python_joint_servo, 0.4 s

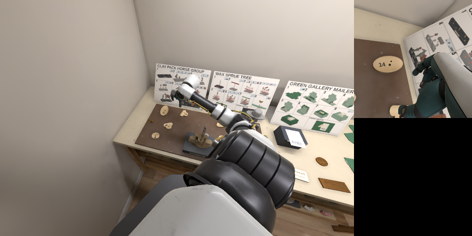R joints 4 53 102 44 -66 19, 469 -478 148, 0 2 -100, 99 -13 -1, 43, tips 15 7 125, 15 86 125, 6 43 74, -10 41 66, -22 40 60. Torso joints 446. Base. Head -45 50. Camera 47 -61 694, 45 -45 -77, -71 -71 0
arm.servo_j([0.076, 0.922, 1.783, 0.759, -1.158, 0.328])
arm.gripper.move(0.043)
arm.move_thumb(0.015, 0.007, 0.125)
arm.move_index(0.015, 0.086, 0.125)
arm.move_middle(0.006, 0.043, 0.074)
arm.move_ring(-0.010, 0.041, 0.066)
arm.move_little(-0.022, 0.040, 0.060)
torso.move(0.446)
base.move(0.000, 0.000, 0.000)
head.move(-0.787, 0.871)

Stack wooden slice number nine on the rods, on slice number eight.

arm.servo_j([0.031, 0.983, 1.706, 0.890, -1.043, 0.191])
arm.move_ring(-0.010, 0.041, 0.067)
arm.move_little(-0.021, 0.040, 0.060)
head.move(-0.786, 0.872)
